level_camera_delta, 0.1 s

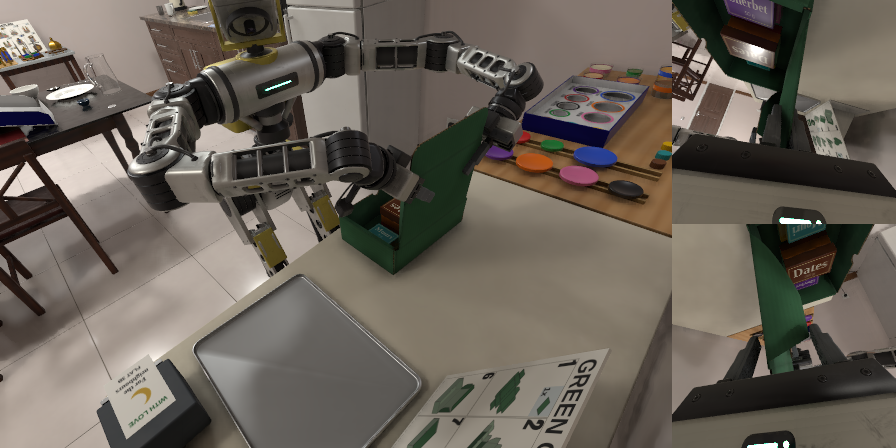R 105 383 554, 54 66 53, -64 -9 76, 69. L 234 413 654, -62 64 -45, 64 9 -76, 9. Base. Camera 604, -6 64 77, 99 10 0

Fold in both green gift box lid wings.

R498452502498500503525 L500499500500499500498 B500500500
